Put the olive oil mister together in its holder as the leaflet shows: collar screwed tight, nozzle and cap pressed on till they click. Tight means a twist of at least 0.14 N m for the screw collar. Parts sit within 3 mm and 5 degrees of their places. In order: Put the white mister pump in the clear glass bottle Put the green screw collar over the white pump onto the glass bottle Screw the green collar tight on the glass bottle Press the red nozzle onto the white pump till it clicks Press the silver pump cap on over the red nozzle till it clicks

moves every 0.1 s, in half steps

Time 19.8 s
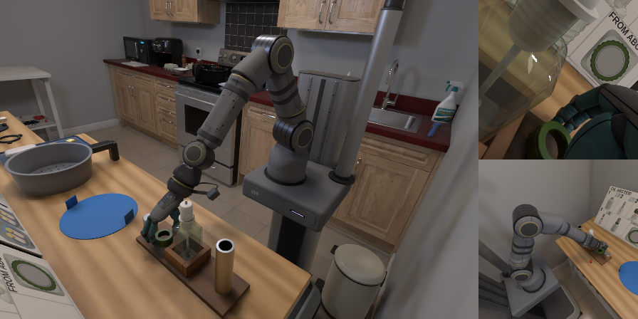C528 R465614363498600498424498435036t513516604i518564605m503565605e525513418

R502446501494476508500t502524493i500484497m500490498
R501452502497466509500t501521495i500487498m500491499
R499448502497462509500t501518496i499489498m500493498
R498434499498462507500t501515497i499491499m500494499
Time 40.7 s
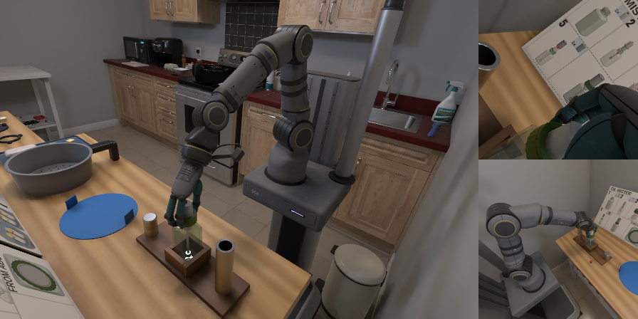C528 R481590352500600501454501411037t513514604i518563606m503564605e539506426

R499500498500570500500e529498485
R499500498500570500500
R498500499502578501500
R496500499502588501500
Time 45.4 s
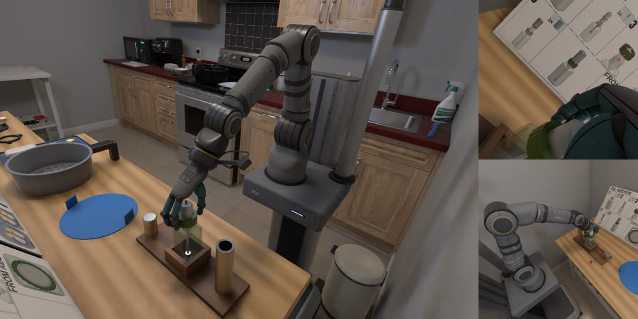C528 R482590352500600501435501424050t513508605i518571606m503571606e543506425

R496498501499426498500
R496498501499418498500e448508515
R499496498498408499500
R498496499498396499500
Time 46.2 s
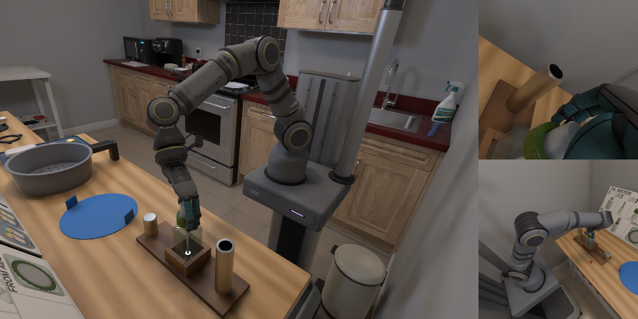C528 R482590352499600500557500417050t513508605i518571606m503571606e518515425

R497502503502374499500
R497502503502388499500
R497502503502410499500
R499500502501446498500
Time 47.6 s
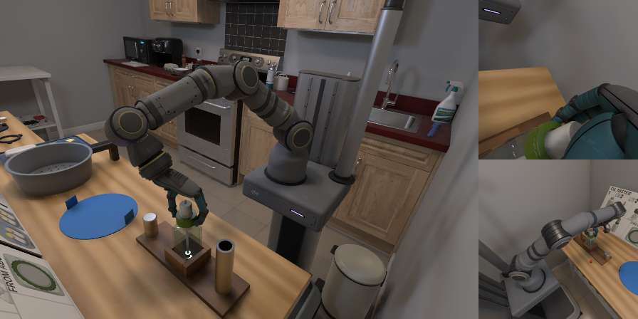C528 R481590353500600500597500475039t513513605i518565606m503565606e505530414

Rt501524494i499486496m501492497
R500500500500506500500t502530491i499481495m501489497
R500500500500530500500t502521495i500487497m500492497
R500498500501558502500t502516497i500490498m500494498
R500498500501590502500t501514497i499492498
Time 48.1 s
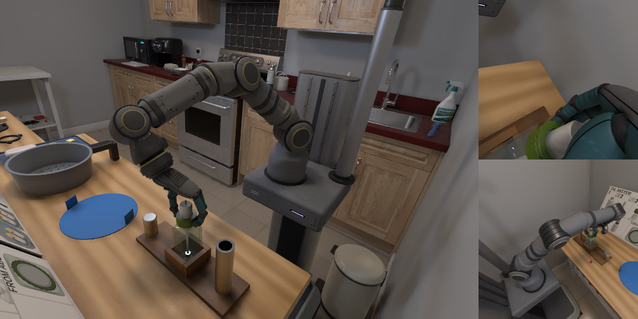C528 R481590352500600500591500459036t513515604i519564605m503565605e506527417

R502498499500612500500t501512498i499493499m500495499
R502498499498624501500
R501500498498628501500t501514498i499492499
R499500498500628500500t502517496i499490498m500494498
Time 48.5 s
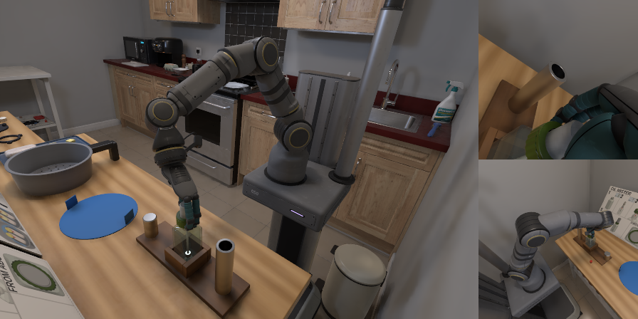C528 R482590352500600500540500408037t513514604i518564605m503565605e520514426

R498500499500626500500
R498500499500614500500t502519496i500488498m500491498
R499500498501600502500t501520496i500487498
R498500499501590502500t501522495i500486497
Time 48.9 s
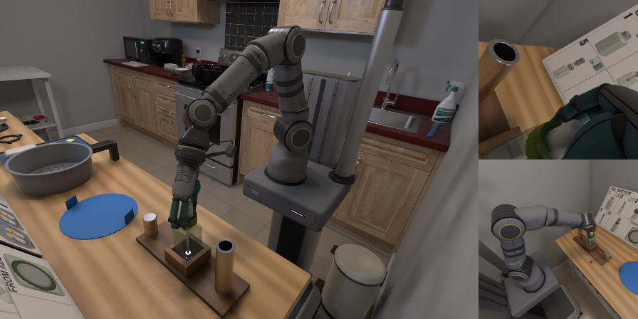C528 R482590352500600501468501405036t513515604i518564605m503564605e535507427

R499500498500580500500t501519496i499487498
R499500498498574501500e535496485
R499500498498570501500t501518496i499488498
R499500498500576500500t501517497i499489498m501492499
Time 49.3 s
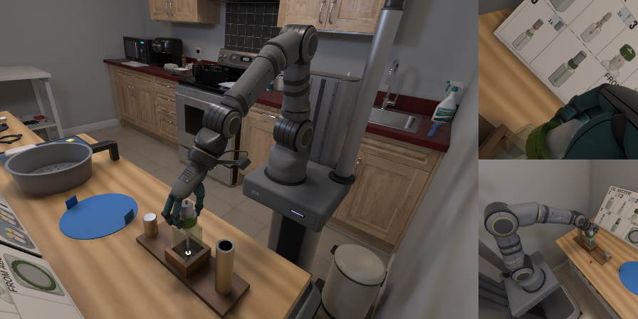C528 R482590352501600500428500431036t513515604i518563605m502564605e542506425

R496500499502584499500t501516497e514506469
R494500500502594501500t502515497i499490498m501493498
R495500497503606503500t502514497i499491498m501493498
R496500499503618503500t502514498
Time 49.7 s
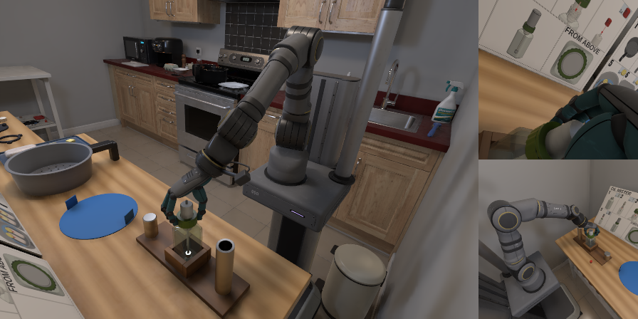C528 R481590352501600500402501480037t513514604i518563605m503564605e544508418

R496500499501626502500m500494499
R496500501501628502500t501517497i500491499m500493499
R496500501502630499500t501518496i500490498
R498500501502630499500
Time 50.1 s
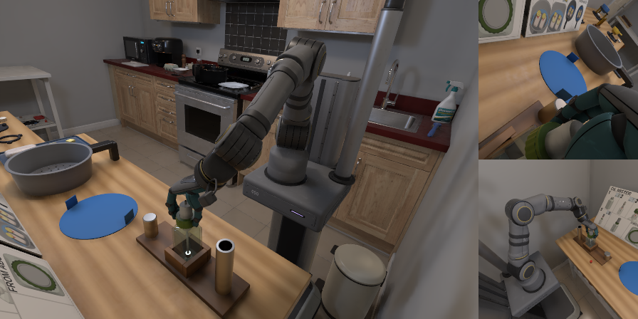C528 R481590352500600499412500547037t513514605i518563605m503564606e541515402

R499500502502630499500t502516497i499491498
R499500502502626499500t502515497m500494498
R501502502501614498500t502514498i499492499
R501502502501596498500
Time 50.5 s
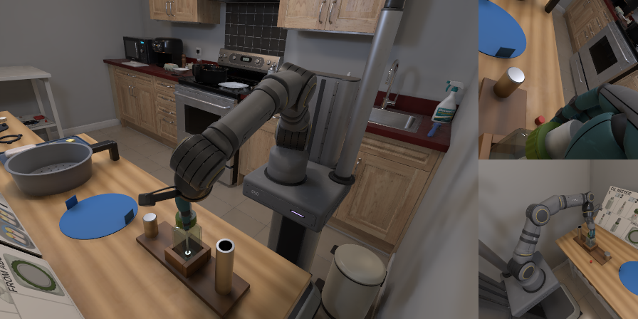C528 R480590352499600500481500598037t513514604i518563605m503564605e534529389

R501500502501562496500
R501500502
hold
Rt502510498i500494499m501495499
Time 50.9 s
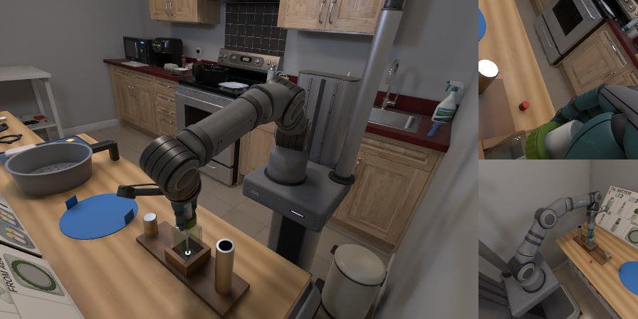C528 R480591352500600500508500600037t513514605i518563605m503564605e529534387

R501500502500500500500
hold
Rt501512498
Rt501511499m500496499
Rt500504500i500498500m500498500
Rt500499500i500501500m500501500
Rt500499500
Rt500498500i500502500m500502500
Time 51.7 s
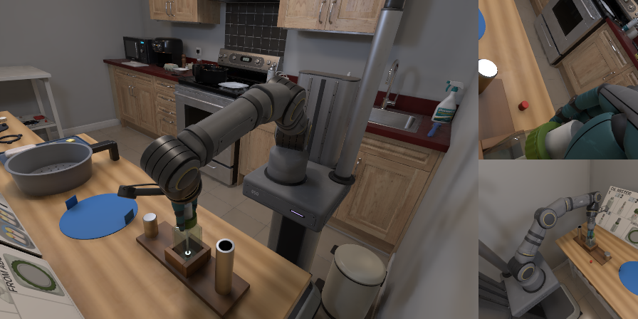C528 R481591352500600500508500600040t513512605i518565606m503565606e529534387

Rt500498500i500502500m500503500
Rt500495500i500506500m500506500
Rt500496500m500505500
Rm500503500
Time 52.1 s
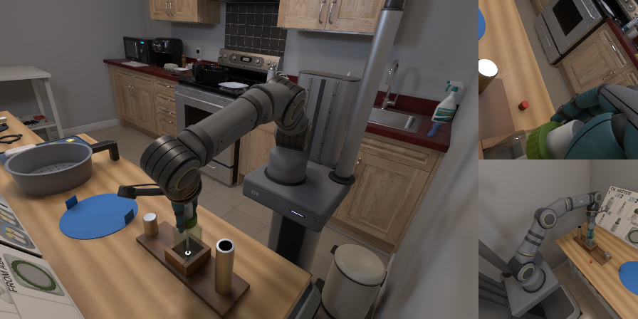C528 R481591352500600500508500600050t513508605i518570606m503571606e529534387

Ri499501500
R498500501500498500500
R498500501500476500500
R498500501500448500500
R500498500500416500500
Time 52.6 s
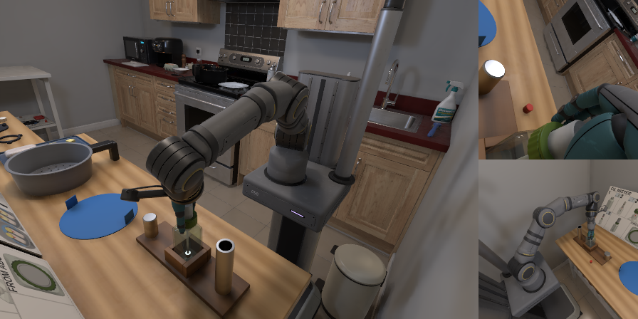C528 R480591352500600500494500600051t513508605i517570606m503571606e531532387

R500498500500392500500
R501498498500378500500
R501498498500372500500
R502498499500372500500
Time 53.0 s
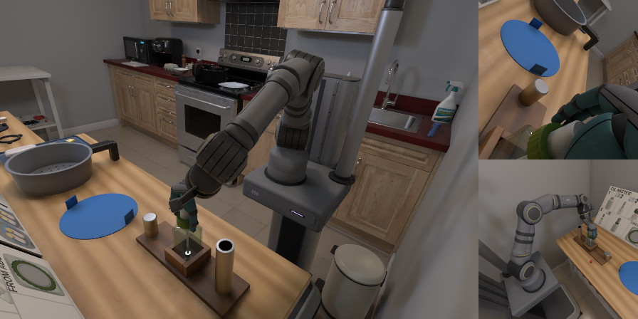C528 R480591351500600500430500571051t513508605i517570606m503571606e540519397

R502498499500372500500
R502498501500372500500
R502498501498374501500
R502498501498382499500
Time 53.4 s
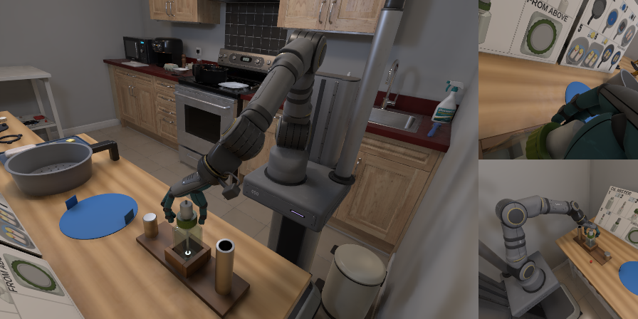C528 R481591351500600501400500498051t513507605i517570606m503571606e544509414

R501500502499392498500
R499500502499404498500
R498498501498416501500
R496498501498426501500e480496525
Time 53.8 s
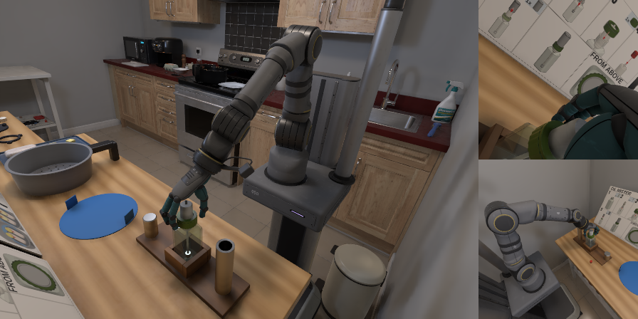C528 R482591352500600501421501439051t513508605i517570606m503571606e544507423

R496498501498430499500
R495498504499428498500
R496498501498420499500e458508513
R498498499498414499500
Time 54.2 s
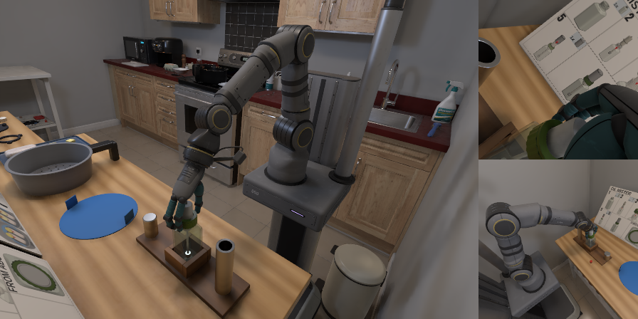C528 R482591352499600502456501410051t513508605i517570606m503571606e538507426

R498496499497402497500
R499496498497388497500
R498498501499376496500
R496498501499372498500
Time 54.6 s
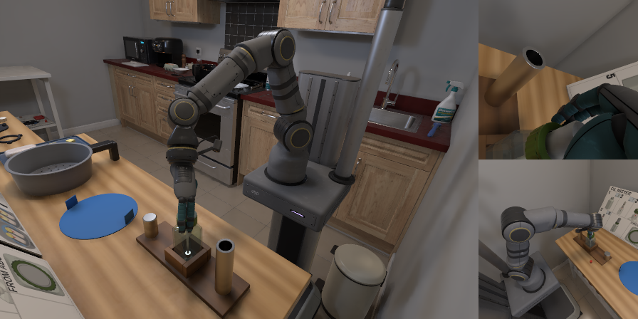C528 R482591352499600500522501402051t513508605i517570606m503571606e525511426

R497500503499372498500
R497500503499372498500
R497502503501384498500
R496500501501400498500
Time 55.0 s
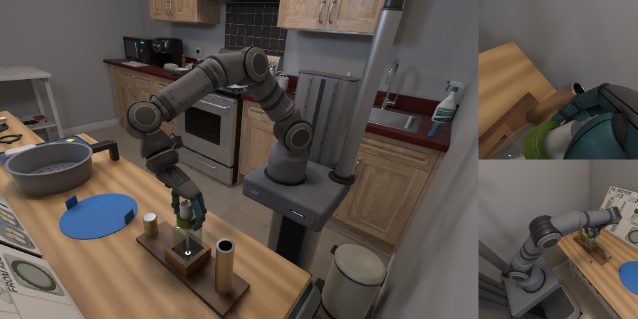C528 R481590352499600499585500447051t513508605i517570606m503571606e509523419

R496500501501432498500
R499500502
R499500502502490499500
hold
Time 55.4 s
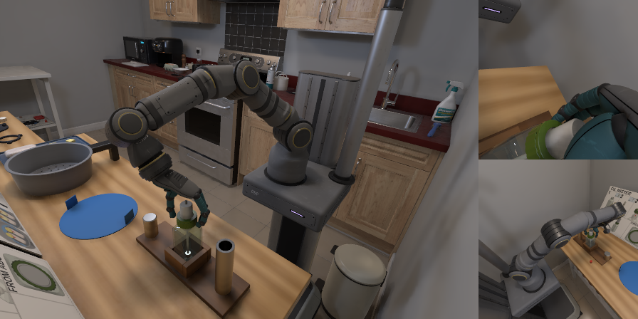C528 R481591353500600500597500475051t513508605i517570606m503571606e505530414

hold
R500500500t500501500m500499500
Rt500505500i500496500m500495500
hold
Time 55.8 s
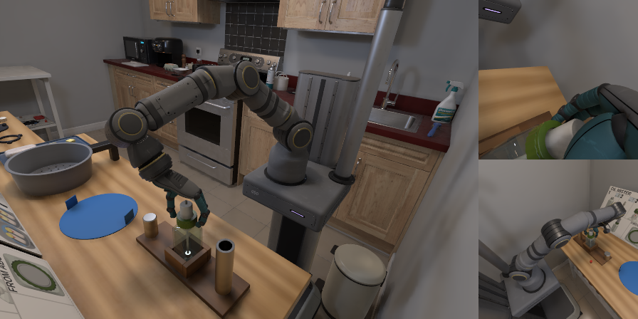C528 R481591353500600500597500475047t513510605i517569606m503568606e505530414

Rt500505500i500496500m500495500
Rt499504500i500495500m500495500
Rt499504500i500495500
Rt500501500i500499500m500499500
Rt501514498i500492499m500496499
Rt502525494i500485497m500492498
Rt503530491i500481495m501490496
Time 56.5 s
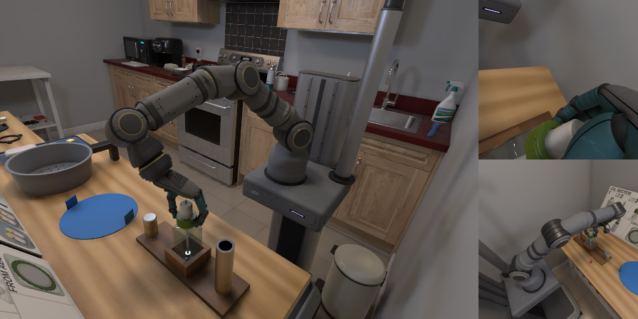C528 R481591352500600500597500475037t513515604i518564606m503564606e505530414

Rt502526493i499483496m501490497
R500498500500518500500t502524494m501489497
R500498500500544500500t502521495i499485497m500491498
R500498500500576500500t502518496i500487497m500492498
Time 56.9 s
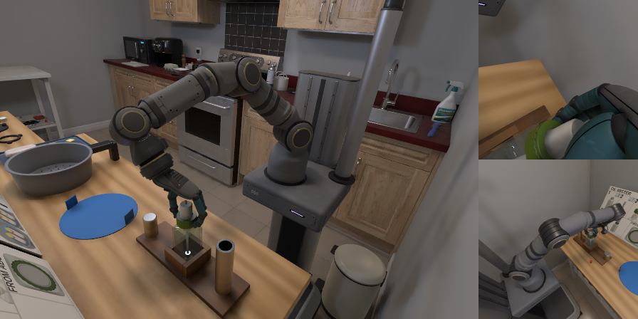C528 R481591352500600500593500464036t513515605i517564605m503564605e506528415

R502498499500602500500t501514497i500490498m500494499
R502500499500616500500t501511498i500492499m500495499
R502500499500622500500t501510498i499494499
R500500500500622500500
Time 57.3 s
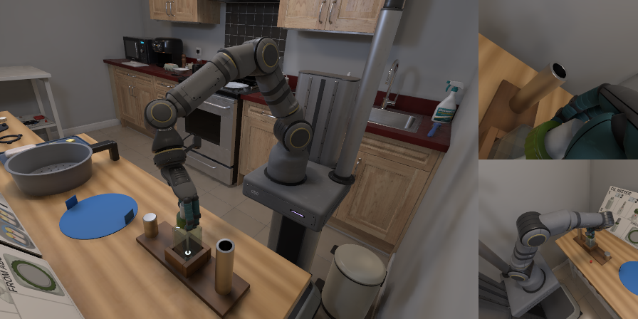C528 R481591352500600501541500409037t513514604i518564605m503563605e517516424

R499500498501622502500t502514498i499492499
R499500498501620502500t502517497i500490498m501494498
R500500500501616502500t502520496i500488497m501493498
R500500500500604500500
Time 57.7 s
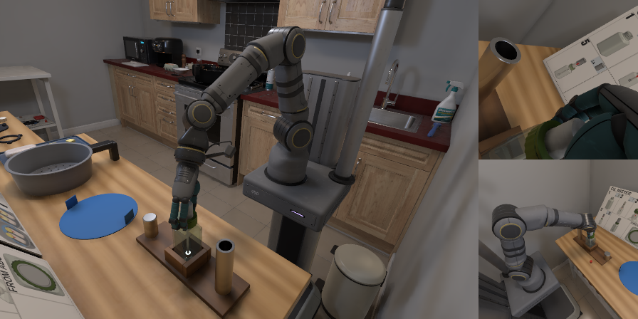C528 R481591352500600501468501405037t513514604i518564605m504563605e534508427

R499500498498588501500i499488498
R499500498500574500500e540494486
R501500496501568502500
R501500496502570501500
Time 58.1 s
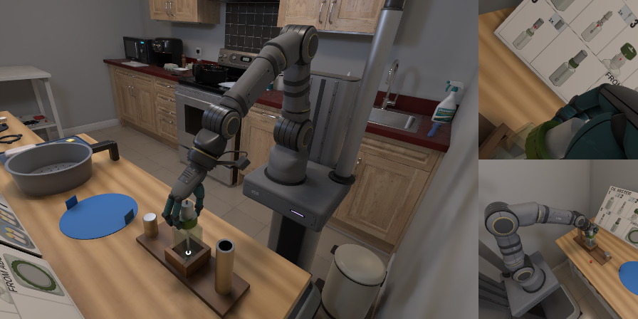C528 R482591352501600500428501431037t512515604i518564605m504564605e542506425

R499500496501576502500e521502473
R496500499501580502500t505518497
R496500499503582503500
R494498500503584503500
